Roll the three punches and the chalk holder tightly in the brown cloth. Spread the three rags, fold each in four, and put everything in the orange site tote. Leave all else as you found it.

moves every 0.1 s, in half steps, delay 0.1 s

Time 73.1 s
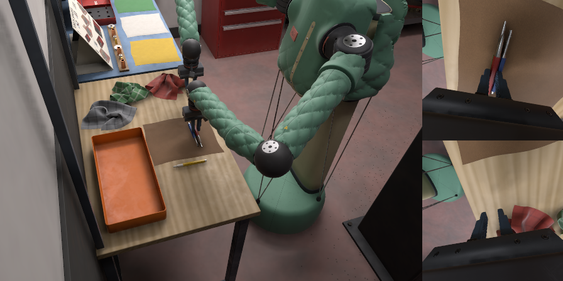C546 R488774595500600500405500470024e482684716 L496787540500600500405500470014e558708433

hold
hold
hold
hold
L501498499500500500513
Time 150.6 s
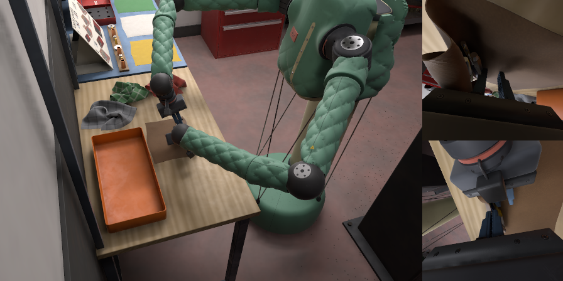C546 R480773532534594496409532472002e468692658 L476789530486574566405510469023e582716420

R490502499500502492500
R490502499500502492500
R490502499498502493500
R490502499498502493500
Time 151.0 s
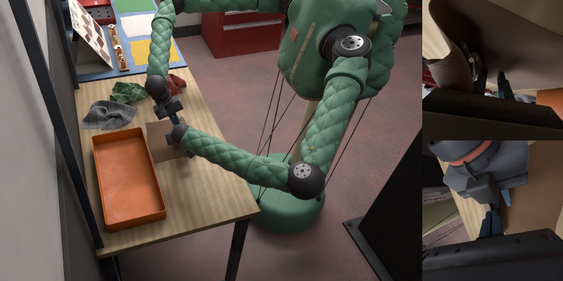C546 R477774532539592496411537472002e468695657 L476789530486574566405510469023e582716420

R492502500500502492500
R494500500
R496498502500500497500
hold
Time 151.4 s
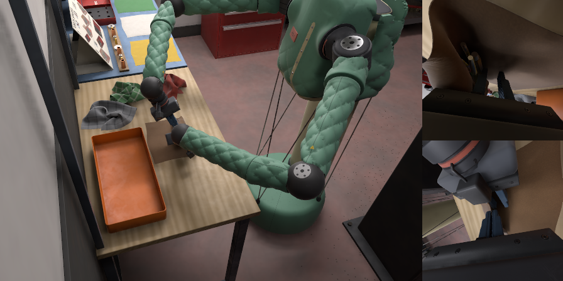C546 R476775531543590495413541473002e468698657 L476789530486574566405510469023e582716420

hold
hold
L499498501
L494494497
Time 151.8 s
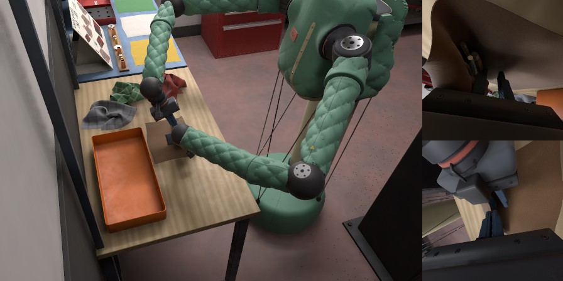C546 R476775531544590495413541472002e468698657 L476789530486574566405510469023e582716420

L488488489
R500498503 L486482480500502500500
L491482471499502501500
R500498503501500499500 L501484463
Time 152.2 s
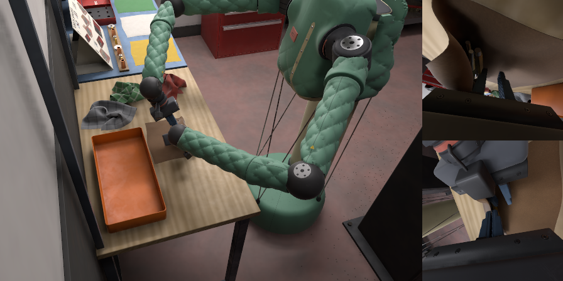C546 R475775531544590495413541473002e468698657 L474787526487574566405511470024e582716420

R501498501 L509484460496500502500
R501500501501500499500 L511486458496500502500e518490489
R500500503500500497500 L511486458496500502500e516492491
R497502503500498497500 L512488460e516492491
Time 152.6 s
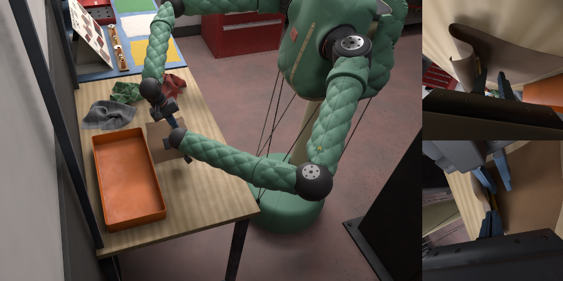C546 R475776531545589496413542473002e468698656 L475785517486575565405509470024e587714417

R497502503503498497500 L513488458497500503500
R499500501503500497500 L513486458497500503500
R500502503503500497500 L513486458497500503500
R500502503503498497500 L515488462
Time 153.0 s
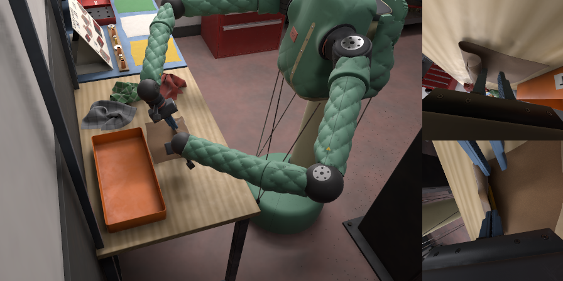C546 R474777531547588497415545473002e468699655 L477783508485576563405506470024e593711414

R499502501503498497500 L521492462496500502500
R499502501503500497500 L527494467
R499502504503500497500 L532496470496500502500e524494492
R499502504 L534498471497500503500e528492490
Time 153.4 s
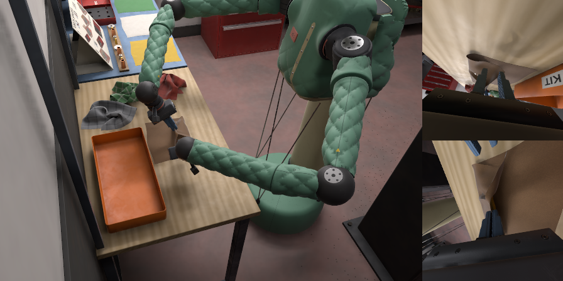C546 R474778531549587500416547473002e468700653 L482782500484577562405505470024e600709412

R499500501501500499500 L534496471497500503500
R499500501501500499500 L537498471
R499498501501498499500 L537498471496502502500
R500500503 L537500471
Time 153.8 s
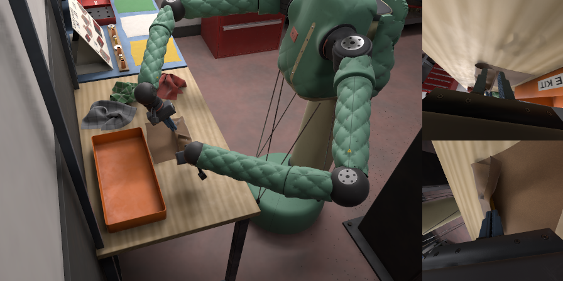C546 R473778531550587501417548474002e468700652 L489782494483578561405503469024e609707409

R500500503501500499500 L535498473497500503500
L533498476
L526496480499500501500
L515496489
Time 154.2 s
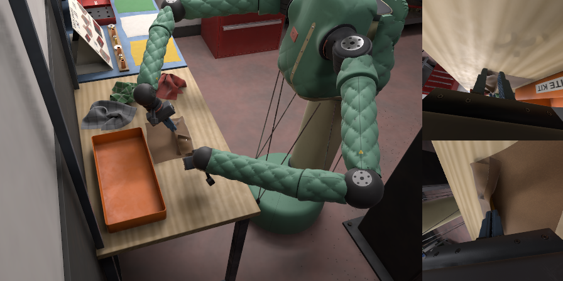C546 R473779531551586502417549474002e469701652 L496782487482578559405501470024e617705407

hold
L503498500
hold
L503496503
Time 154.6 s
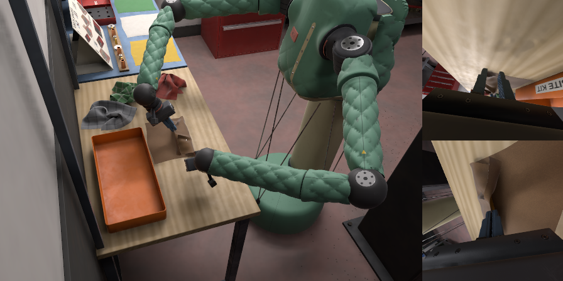C546 R473779531551586502417549474002e469701652 L497782486482578559405500470024e620705406

hold
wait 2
R500498503500500497500
R500500503501498496500
R500504503504498496500
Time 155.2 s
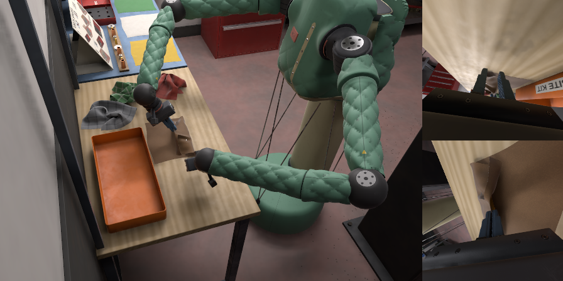C546 R473779531551586502417550474002e469701652 L497782486482578559405500470024e620705406

R501508501508496494500
R501510501508496491500
R500510500509496490500
R499512504509496490500
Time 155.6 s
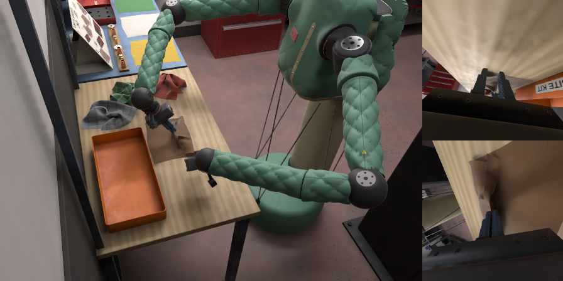C546 R473781531555583507421555474002e469703648 L497782486482578559405500470024e620705406

R500512503508496491500
R502512504508496494500
R504512504507496495500
R506512503505496494500
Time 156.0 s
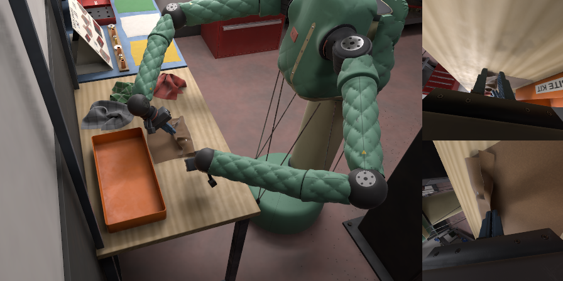C546 R473784531560578514425562476002e470706643 L497782486482578559405501470024e620705406

R507512504505496494500e507514466
R504512504505498497500
R504512504505498497500
R504508504503498497500
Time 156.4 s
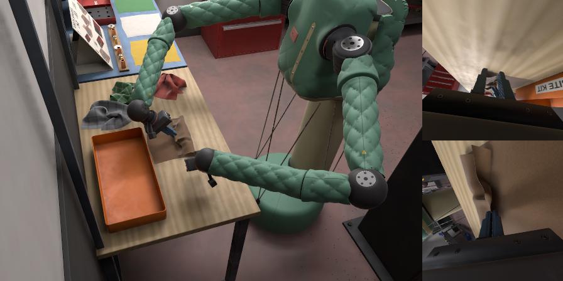C546 R473787531563576518428565477002e470707639 L497782486482578559405501470024e620705406

hold
hold
R501498501
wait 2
R509492505500500500520
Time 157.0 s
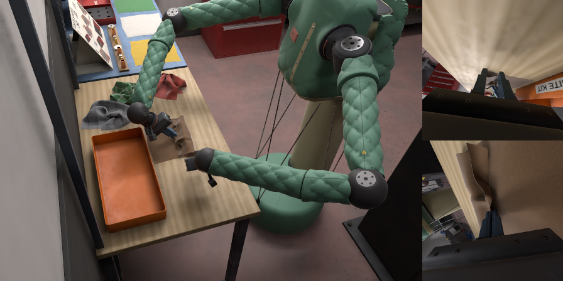C546 R474789531564574520429567477002e471708638 L497782486482578559405500470024e620705406

R513486506
R512488505
hold
hold
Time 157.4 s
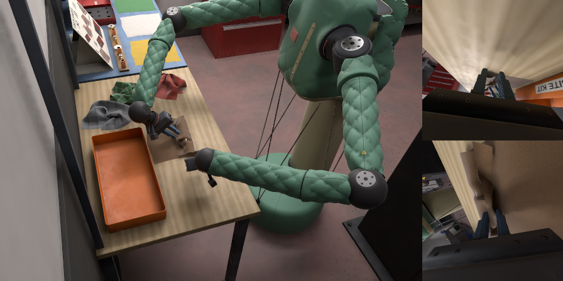C546 R475787532564574520429567477022e470708639 L497782486482578559405500470024e620705406

R500496503
hold
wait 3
R499494501500500500513
R496490502
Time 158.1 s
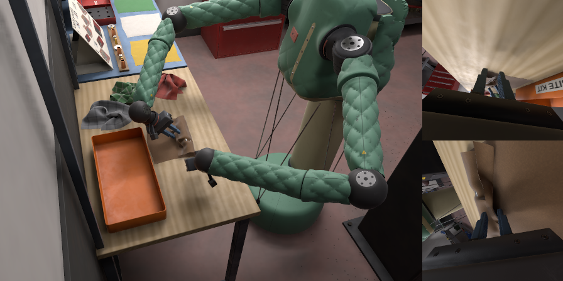C546 R475787532564574520429567477022e470708639 L497782486482578559405500470024e620705406

R490484499
R489478498500500503500
R493478499496500510500
R503482503494500519500
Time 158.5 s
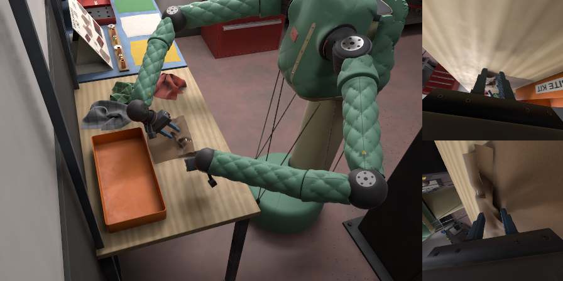C546 R473785531563575520429566477035e470706638 L497782486482578559405501470024e620705406

R512486508492500527500
R518486510489500533500
R520488510488500535500
R520490510488500535500
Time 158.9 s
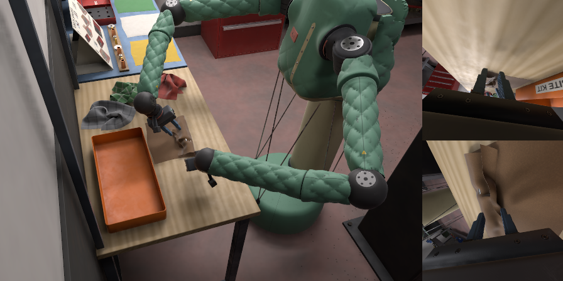C546 R475782532549586516418551474035e469699644 L497782486482578559405500470024e620705406

R522490509489500536500e496464513
R522492509491500534500e498466509
R523498510490500532500e498470509
R525506511490500529500
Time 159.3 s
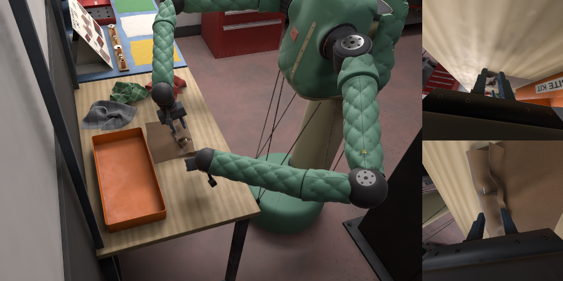C546 R479780533526596509408527471035e468690650 L497782486482578559405500470024e620704406

R523504510490500526500
R523502507490500526500
R517504508494500519500
R513502506496500513500
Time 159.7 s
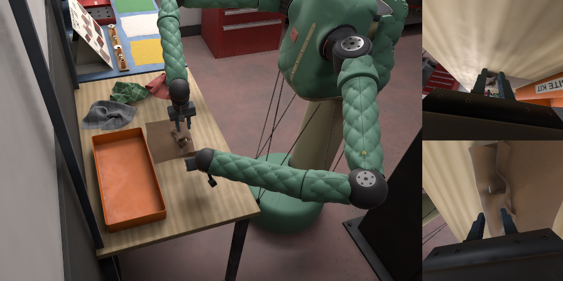C546 R484782535506600502405506470035e467686653 L497782486482578559405501470024e620705406

hold
hold
hold
R502500504500500500528
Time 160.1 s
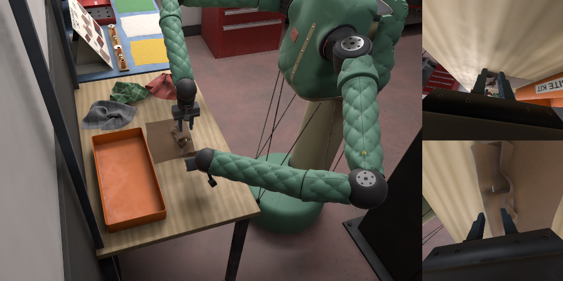C546 R485783536500600500405500470035e467685653 L497782486482578559405501470024e620705406

R502502504
R502506504
R500512503
R500514503
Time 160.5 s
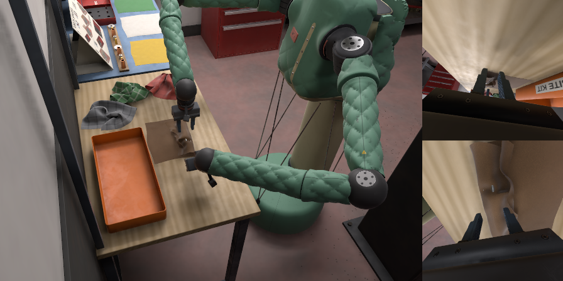C546 R485783536500600500405500470058e467685654 L497782486482578559405500470024e620705406

R501516501
R503516503
R503516503
R500512503
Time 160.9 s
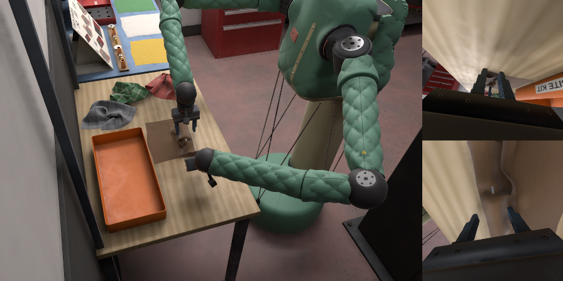C546 R485787536500600500405500470063e467688653 L497782486482578559405501470024e620705406

R500512503
R500508503
R501504501
hold
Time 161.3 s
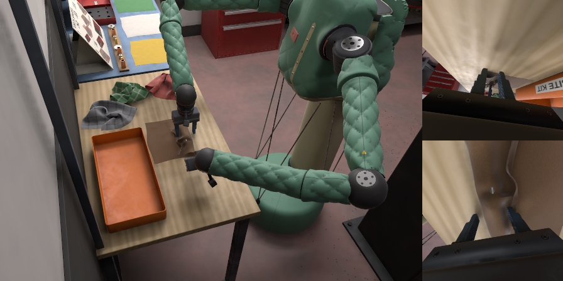C546 R485790536500600500405500470063e467689653 L497782486482578559405500470024e620705406

R503502503
hold
hold
hold
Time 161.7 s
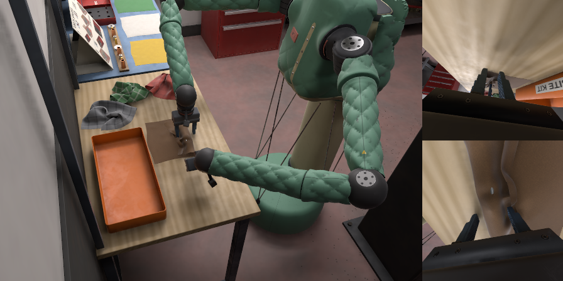C546 R485790536500600500405500470063e467689653 L497782486482578559405500470024e620705406

hold
hold
R503500503500498500496
hold
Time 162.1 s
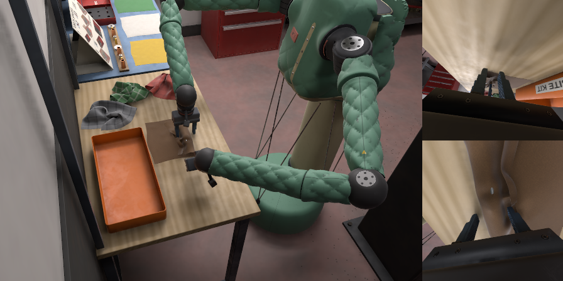C546 R485790536500600500405500470063e467689652 L497782486482578559405500470024e620705406

R503500503500500497496
R503500503500500497496
hold
R503500503500500500496
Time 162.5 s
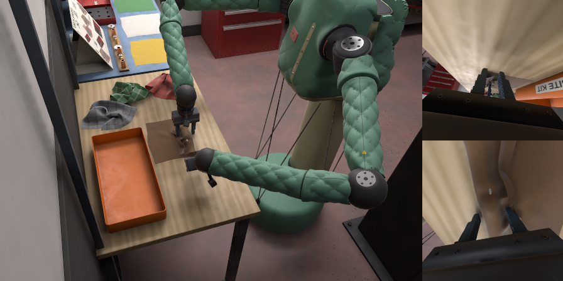C546 R485790536500600500405500469056e467689653 L497782486482578559405500470024e620705406

hold
R503500503500500500496
hold
R503500503500500497496
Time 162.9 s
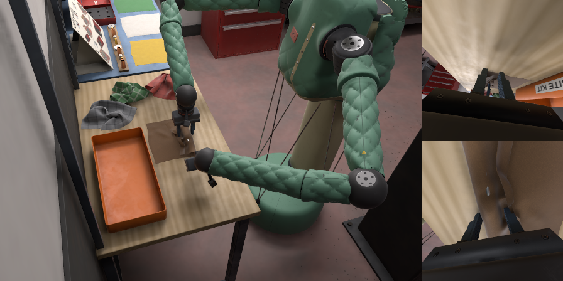C546 R485791536499600500405499469049e467689653 L497782486482578559405500470024e620705406

hold
R502500504500500500496
R503500503500500500500
R503500503500500500496
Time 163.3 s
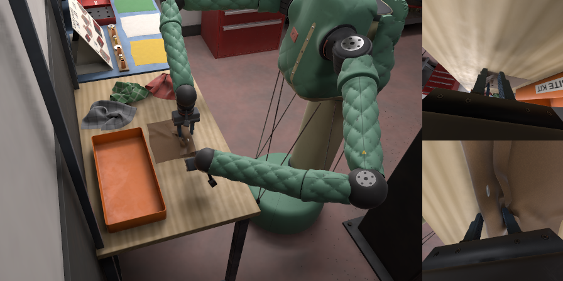C546 R485791536500600500405500469043e467690653 L497782486482578559405500470024e620705406

hold
R500500503500500500496
hold
R500500503500500500496
hold
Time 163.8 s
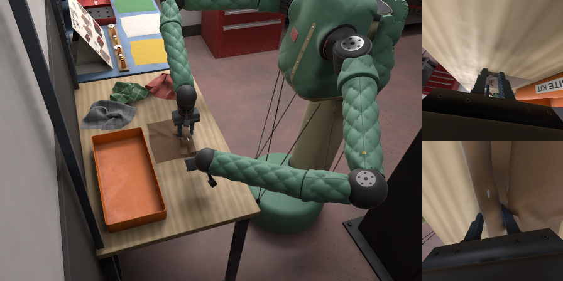C546 R485791536500600500405500469041e467690653 L497782486482578559405500470024e620705406

hold
R502498504501500496500
R503496503502500491500
R504494504505500483500
R506492505507500477505
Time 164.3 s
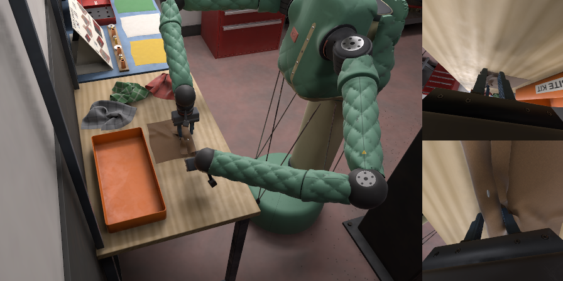C546 R485790536503600501405503469041e467690653 L497782486482578559405501470024e620705406

R507490504507502474500
R507488504507502474500e502522486
R507490504509500475505e502518483
R507490504509500475500
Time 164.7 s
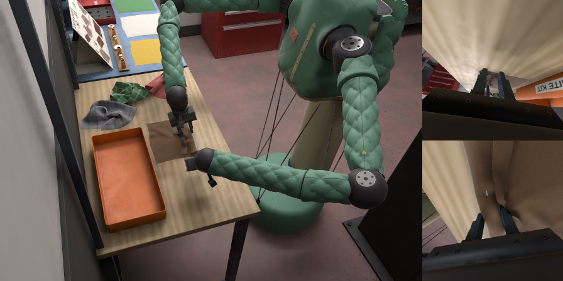C546 R486789536520598506407521471037e468693653 L497782486482578559405500470024e620705406

R507490504508500473505
R504488504507500474500
R504490504509500475505
R506492503509500475500
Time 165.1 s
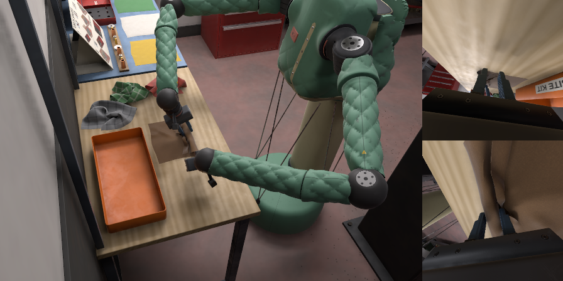C546 R487787537538592512412539472030e468697651 L497782486482578559405500470024e620705406

R506490503507500474505
R503488503507500474500
R504492504508500473500
R503494503507500480500
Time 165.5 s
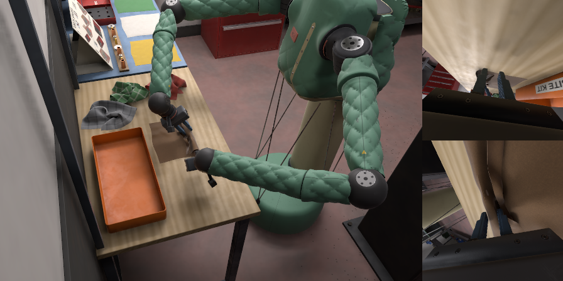C546 R488786537554583517421556475022e469702649 L497782486482578559405500470024e620705406

hold
hold
R503498503500500500503
R503498503500500500503
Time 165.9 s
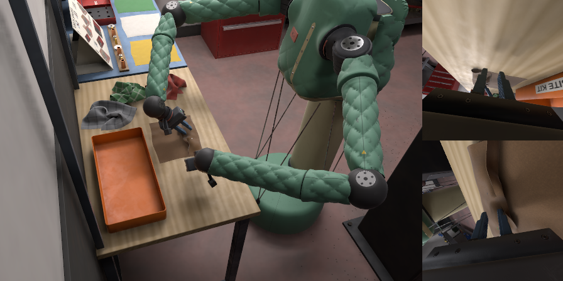C546 R488786537561577519427564477022e469705647 L497782486482578559405500470024e620705406

R503498503500500500503
hold
R500498503
hold
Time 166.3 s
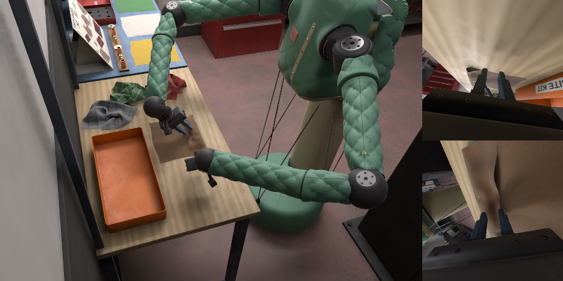C546 R488786537561577519427564477025e469705647 L497782486482578559405500470024e620705406

hold
hold
L503496503500500500540
L501496501500500500540
L500496503500500500540
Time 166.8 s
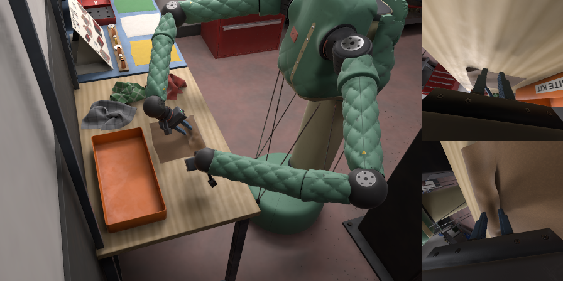C546 R488786537561577519427564477025e469705647 L497782486482578559405501470025e620705406

L500498503500500500540
L502498504500500500540
L503496503500500500524
hold
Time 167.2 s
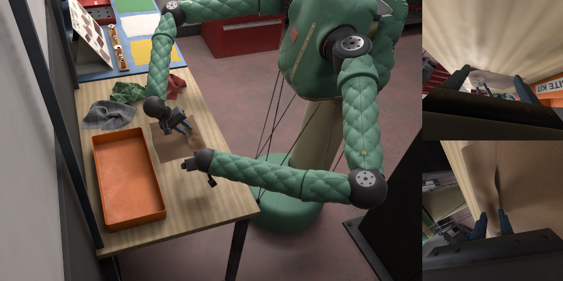C546 R488786537561577519427564477025e469705647 L497782486482578560405501470105e620705406

hold
L500498503
hold
hold
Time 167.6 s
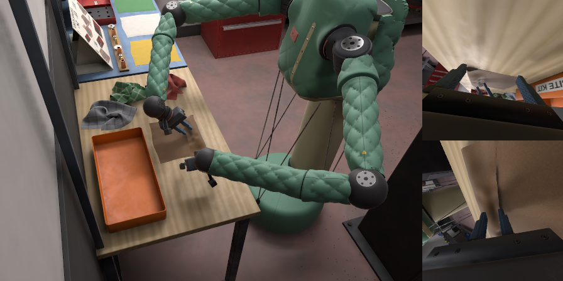C546 R488786537561577519427564477025e469705647 L497782487482578560405501470110e620705406

hold
R503494503499500504531
R504490501496500510500
R504484501493500520500
R503480503490500529500
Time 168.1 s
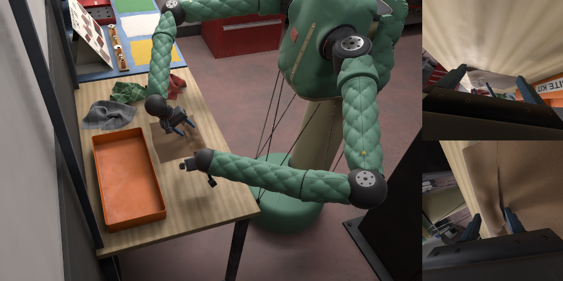C546 R488785537557580518424560476056e469704647 L497782487482578560405501470110e620705406

R506480505488500535500
R510484504488498537500
R514492505488498537500
R517500508489500536500
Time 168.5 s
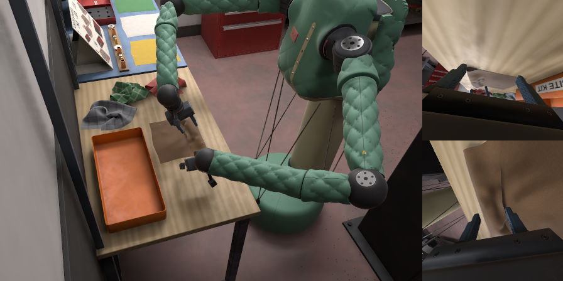C546 R490782537535593512412537471056e468695652 L497782487482578560405501470110e620705406

R520502510488500535500
R520502510488500535500e499468499
R520502507488500535500e500474492
R519504506490500532500e499480489
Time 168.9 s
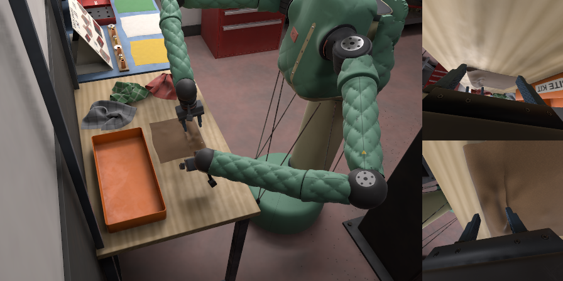C546 R493783539511599503405511469056e467687655 L497782487482578560405501470110e620705406

R514510505493500523500 L501496501
R509520505496500513500
R504524504
R502524504499500501500
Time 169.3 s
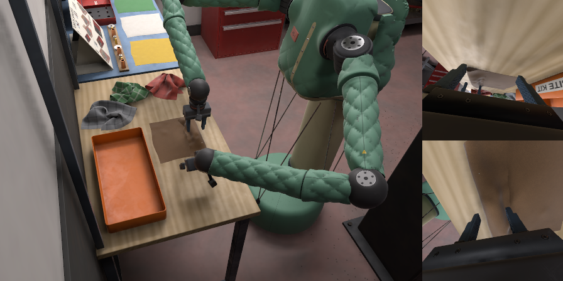C546 R496786539496600499405496469056e467684654 L497782486482578560405501470110e620705406

R500518503
R500510503
hold
R503498503
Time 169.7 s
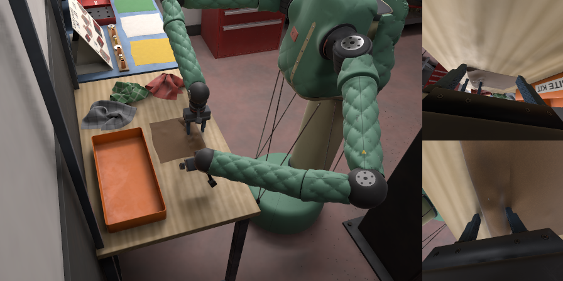C546 R495790539496600498405496469056e467687653 L497782486482578560405501470110e620705406

hold
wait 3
R501500501
hold
R500502503
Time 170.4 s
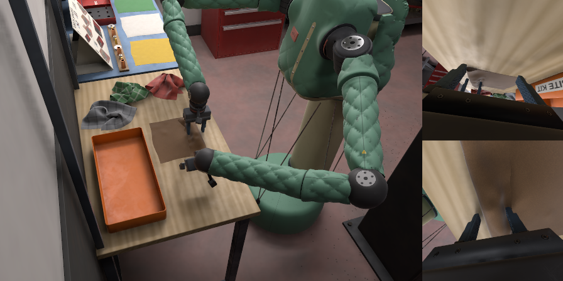C546 R496790539496600498405496469056e467687653 L497782486482578560405501470110e620705406

R500502503
R500504503
hold
R501502501
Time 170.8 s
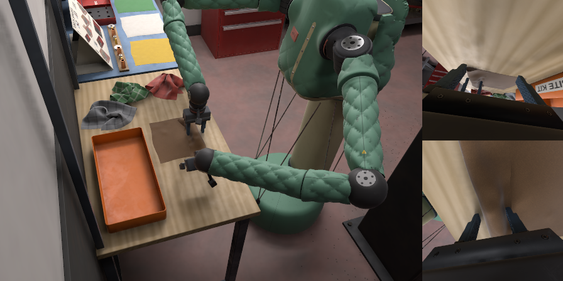C546 R495791539496600498405496469056e467688653 L497782486482578560405501470110e620705406

R501502501
R501498501
hold
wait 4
R502498504500502500494
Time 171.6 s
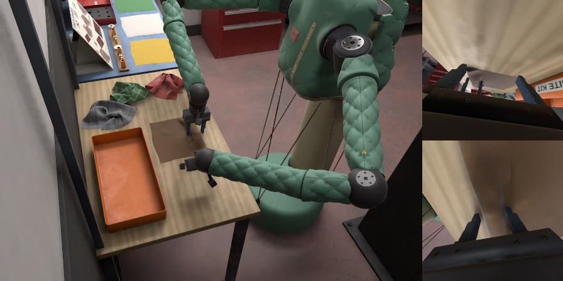C546 R495791539496600499405496469056e467688653 L497782486482578560405501470110e620705406

R500498503
R499498501500500500494
hold
R501496501500500500494
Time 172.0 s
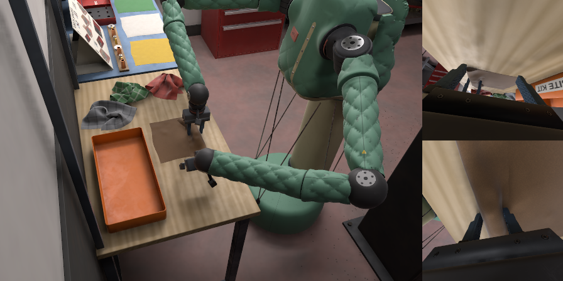C546 R495791539496600499405496470046e467688653 L497782486482578560405501470110e620705406

hold
R501498501500500500494
hold
R500498503500500500494
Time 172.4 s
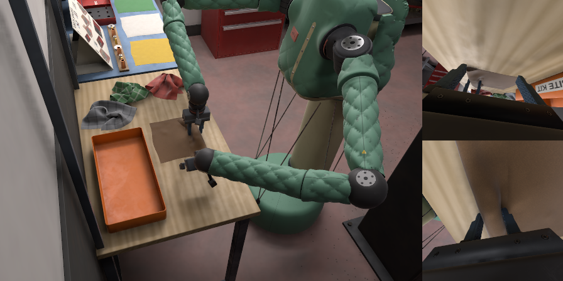C546 R495791539496600499405496470041e467688653 L497782486482578560405501470110e620705406

hold
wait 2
R501496501500500497500
R501496501502500491500
R501494501505500483500
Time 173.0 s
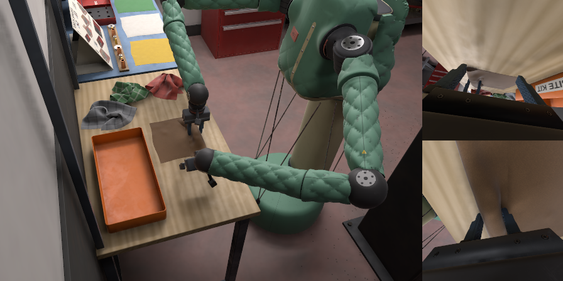C546 R495791539497600499405497470041e467688653 L497782486482578560405501470110e620705406

R500490503506500476500
R500490503507500474504
R500488503507500474500
R501490501508500473504
